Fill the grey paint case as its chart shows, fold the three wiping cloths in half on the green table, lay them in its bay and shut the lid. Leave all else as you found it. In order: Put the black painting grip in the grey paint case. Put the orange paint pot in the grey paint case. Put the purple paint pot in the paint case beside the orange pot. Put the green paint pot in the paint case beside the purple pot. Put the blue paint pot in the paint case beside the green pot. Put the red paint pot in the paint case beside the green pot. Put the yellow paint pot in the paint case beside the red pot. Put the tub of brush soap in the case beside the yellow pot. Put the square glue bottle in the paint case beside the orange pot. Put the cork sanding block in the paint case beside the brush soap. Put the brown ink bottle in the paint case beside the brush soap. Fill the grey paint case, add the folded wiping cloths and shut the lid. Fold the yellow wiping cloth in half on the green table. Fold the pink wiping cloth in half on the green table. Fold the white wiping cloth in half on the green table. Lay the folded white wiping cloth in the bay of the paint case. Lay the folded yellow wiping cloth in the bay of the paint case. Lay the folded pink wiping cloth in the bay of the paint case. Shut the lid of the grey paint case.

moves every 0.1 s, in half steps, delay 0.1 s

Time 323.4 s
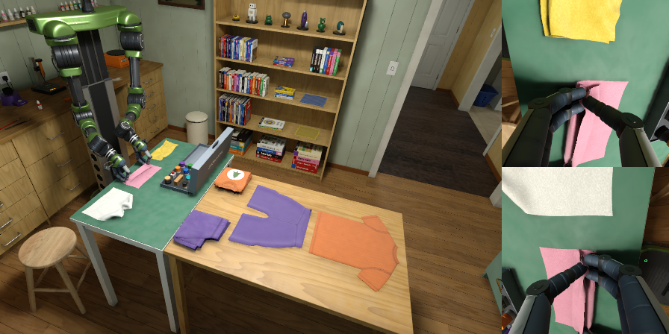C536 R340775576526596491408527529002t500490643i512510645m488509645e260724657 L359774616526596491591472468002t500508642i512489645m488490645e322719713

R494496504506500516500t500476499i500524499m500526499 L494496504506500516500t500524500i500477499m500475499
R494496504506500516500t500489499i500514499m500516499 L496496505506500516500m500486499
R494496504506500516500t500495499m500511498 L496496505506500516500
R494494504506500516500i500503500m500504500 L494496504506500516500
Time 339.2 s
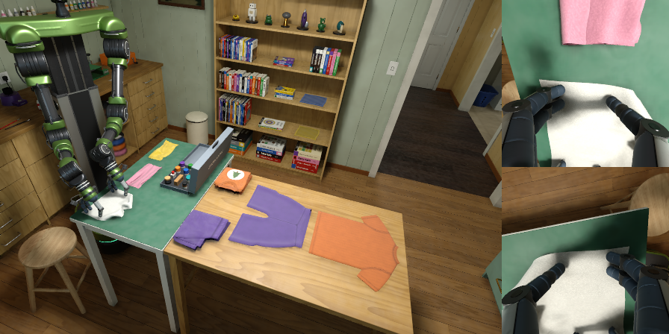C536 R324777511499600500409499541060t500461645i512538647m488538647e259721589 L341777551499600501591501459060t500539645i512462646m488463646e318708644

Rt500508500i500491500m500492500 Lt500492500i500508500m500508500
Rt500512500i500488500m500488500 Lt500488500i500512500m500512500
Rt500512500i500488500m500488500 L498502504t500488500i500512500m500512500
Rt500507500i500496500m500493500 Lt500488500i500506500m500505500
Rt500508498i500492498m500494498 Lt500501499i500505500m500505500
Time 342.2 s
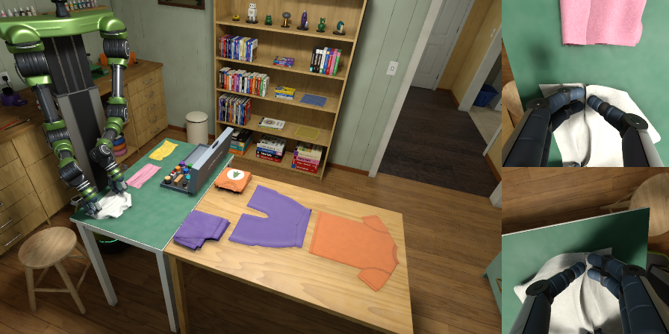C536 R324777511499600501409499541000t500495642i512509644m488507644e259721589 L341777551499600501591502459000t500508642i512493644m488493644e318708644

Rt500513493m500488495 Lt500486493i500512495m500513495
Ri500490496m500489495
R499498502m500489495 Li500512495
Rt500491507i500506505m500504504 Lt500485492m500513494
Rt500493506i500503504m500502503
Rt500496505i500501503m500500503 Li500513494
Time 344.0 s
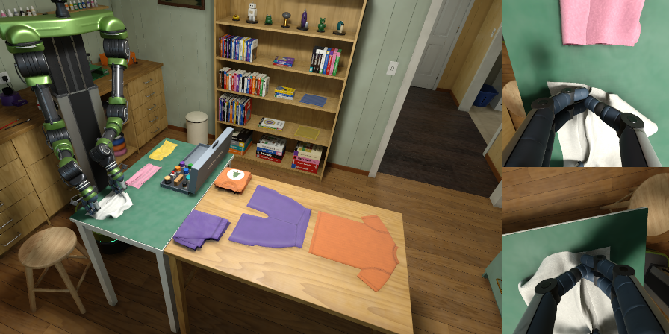C536 R324776511499600501409499541000t500500643i512502645m488501646e259721590 L341776551499600501591501458000t500506641i512496644m488496644e318708644

R499472502 L498474504
R498474504 L499474502
R499476502 L499476502
R499482502 L501482503
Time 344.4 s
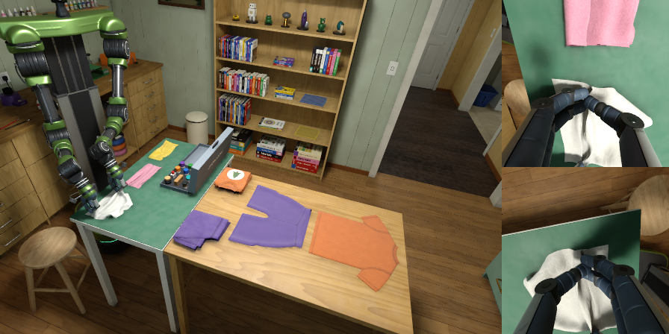C536 R324772511499600500409499541000t500500643i512502645m488501646e259721590 L341772551499600501591501458000t500506641i512496644m488496644e318709644

Rt500498501i500500501m500501500
Rt500497501
Rt500497501i500501500m500502500
Rt500499500
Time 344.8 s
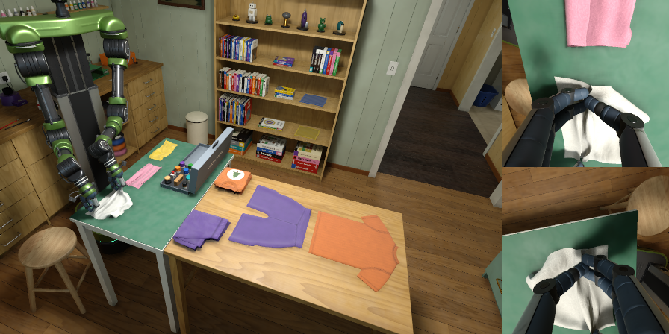C536 R324771511499600501409499541000t500497645i512503646m488503646e259721589 L341771551499600501591502458000t500506641i512496644m488496644e318709645

Rt500499500m500501500
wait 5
Rt500499500
hold
hold
hold
Rt500499500
R501498503t500492501i500507501m500508501
Rt500481501i500518501m500519501
Rt500476501i500519500m500522500
Ri500518500m500518500
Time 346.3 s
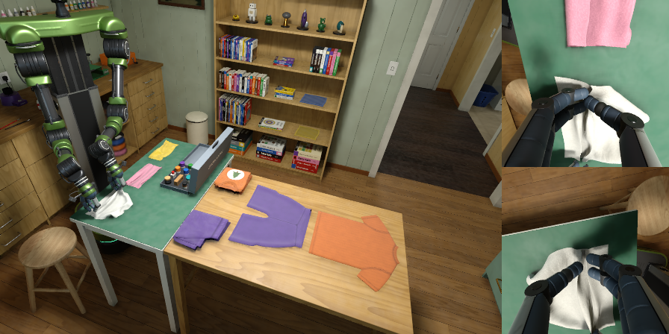C536 R324771511499600501409499541005t500488645i512510647m488511647e259721589 L341771551499600501591502458000t500506641i512496644m488496644e318709645

hold
hold
Rm500501500
hold
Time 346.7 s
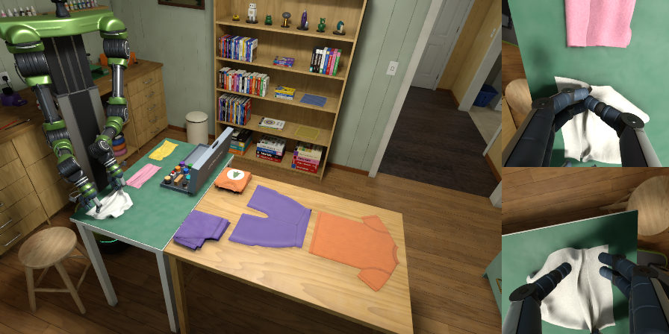C536 R324771511499600500409499541040t500471645i512528647m488528647e259721589 L341771551499600501591502458000t500506641i512496644m488496644e318709645

R499500502
Rt500501501i500499500m500499500
R499502502
R501502503t500501500
R501502503
R501504503
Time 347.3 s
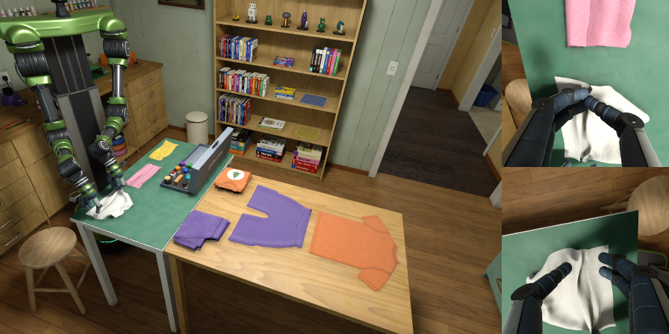C536 R324771511499600500409499541039t500472646i512527647m488527647e259721589 L341771551499600501591502458000t500506641i512496644m488496644e318709645

R501506503
R501510503
R501514503
R501516503
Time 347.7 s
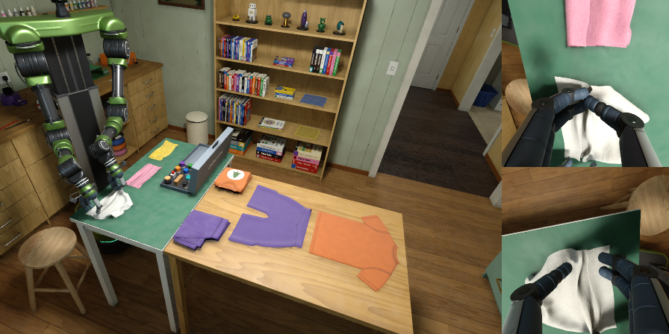C536 R324772511499600500409499541038t500472645i512527647m488527647e259721589 L341771551499600501591502458000t500506641i512496644m488496644e318709645

R501516503
R499514502
R499512502
R499510502
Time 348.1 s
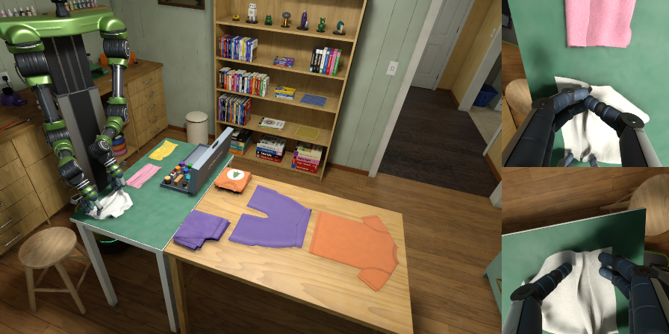C536 R324775511499600501409499541038t500472645i512527647m488527647e259721589 L341771551499600501591502458000t500506641i512496644m488496644e318709645

hold
R501504503
hold
hold
Ri500499500m500498500
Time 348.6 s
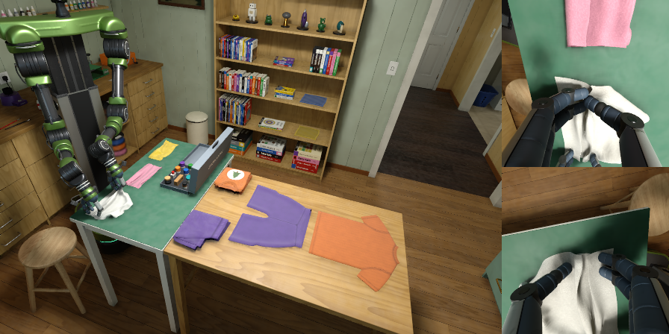C536 R324777511499600500409499541038t500472645i512527647m488527647e259721589 L341771551499600501591501458000t500506641i512496644m488496644e318709645

Rt500504501i500495500m500494500
Rt500504500
Rt500505500i500495500
Rt500506500i500495500m500495500
hold
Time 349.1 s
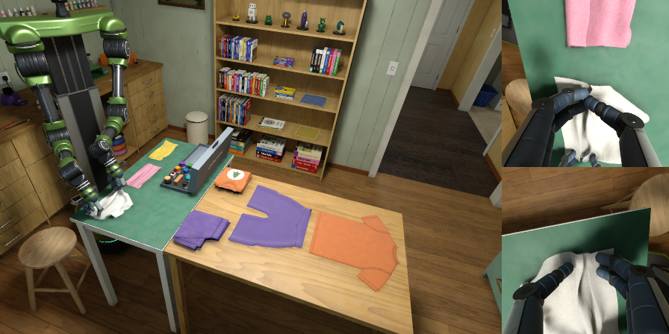C536 R325776511499600500409499541031t500474646i512522647m488522647e259721589 L341771551499600501591502459000t500506641i512496644m488496644e318709645

Rt500509497i500494498m500492498
Rt500517494i500488496m500486496
Rt500515494i500488496m500487496
Rt500506498i500494499m500494498
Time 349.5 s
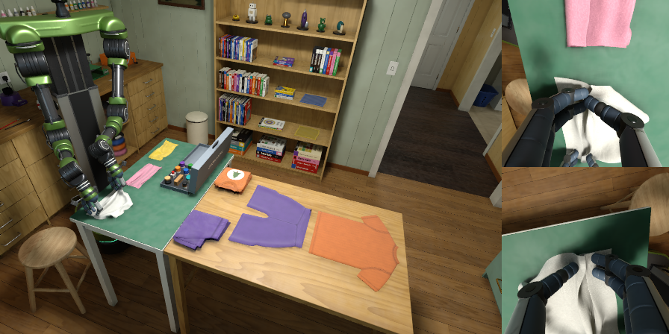C536 R324777511499600500409499541018t500481644i512517646m488517646e259721589 L341771551499600501591502459000t500506641i512496644m488496644e318709645

Rt500499502i500499501m500499501
Rt500496503i500502502m500502502
R499498502t500496503m500502502
hold
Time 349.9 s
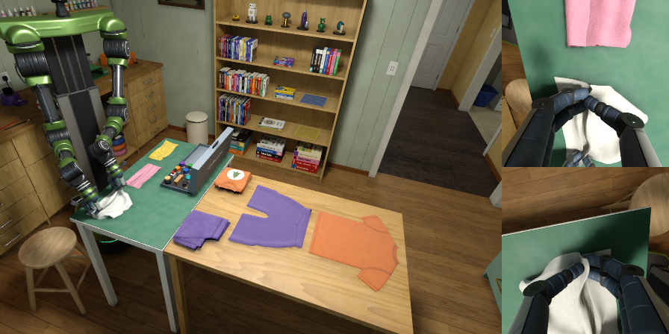C536 R324777511499600501409499541002t500490642i512509644m488508644e259721589 L341771551499600501591502458000t500506641i512496644m488496644e318709645

Ri500501501
Rt500498501m500501501
Ri500501501
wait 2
Rt500501500i500499500m500499500
Rt500509496i500493497m500493497
Rt500518492i500486494m500486494
Rt500521489i500483492m500483492
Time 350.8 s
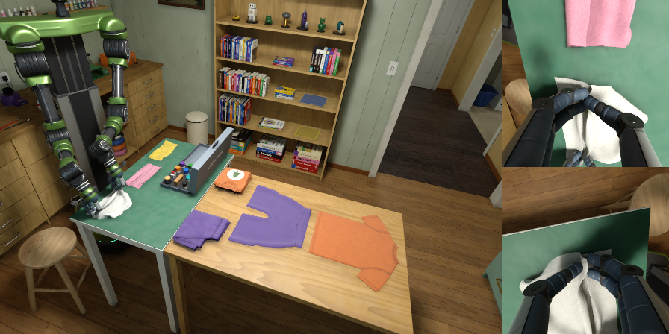C536 R324777511499600501409499541002t500489644i512509645m488508645e259721589 L341771551499600501591502458000t500506641i512496644m488496644e318709645

Ri500485493
Ri500485493
Rm500485493
hold
hold
Ri500485493
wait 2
R499494502 L499496502
R499490502
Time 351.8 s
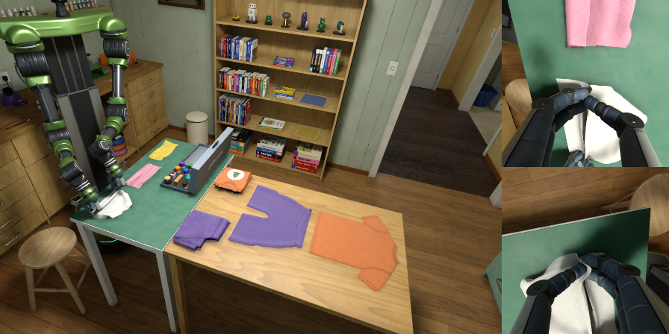C536 R324777511499600500409499541000t500494642i512506644m488505644e259721589 L341771551499600501591502458000t500506641i512496644m488496644e318709645

R499482502 L499494502
R499476502 L498492504
R498472504 L498492504
R498472504i500485493 L498492504
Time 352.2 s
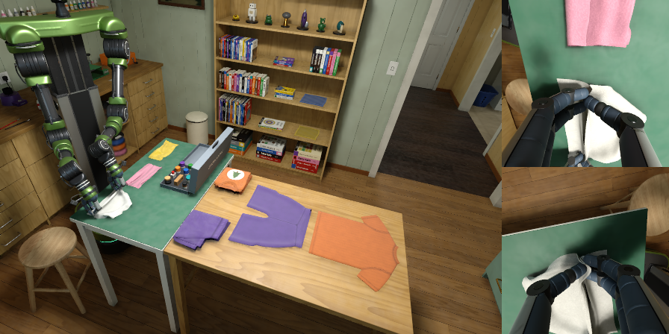C536 R324775511499600501409499541000t500494642i512506644m488505644e259721589 L341770551499600501591502458000t500506641i512496644m488496644e318709644

R498474504 L498492504
R499478502
R499484502 L499494502
Rt500517490
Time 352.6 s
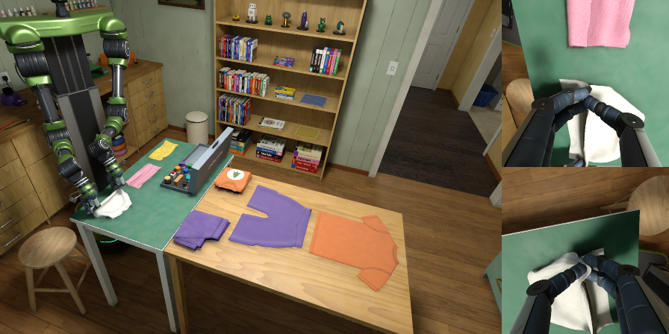C536 R324772511499600500409499541000t500494642i512506644m488504644e259721589 L340769551499600501591501458000t500506641i512496644m488496644e318709645

hold
hold
L500498504
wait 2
R501496503
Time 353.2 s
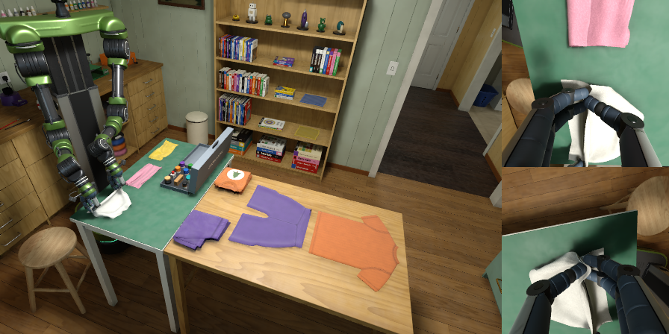C536 R324770511499600501409499541000t500494642i512506644m488504644e259721589 L340769551499600501591501458000t500506641i512496644m488496644e318709645

R501488503 L499490502
R498478504501500503500 L499480502
R498466504 L498468504501500503500
R498458504502500505500 L498460504502500505500
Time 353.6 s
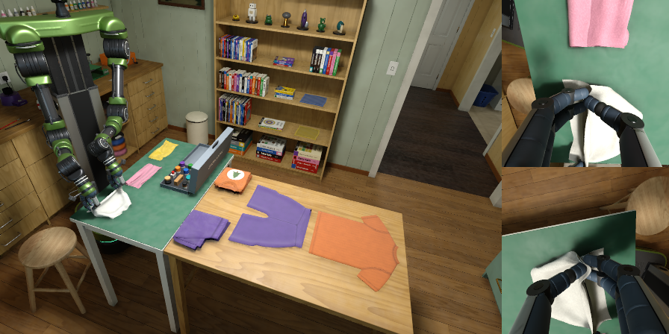C536 R324769511498600501409498541000t500494642i512506644m488504644e259721589 L340768551499600501591502459000t500506641i512496644m488496644e318709645

R498450504502500505500 L498454504
R498446504502500505500 L496450503502500505500
R496444503502500505500 L496448505502500505500
R496444503502500505500 L496448505501500507500
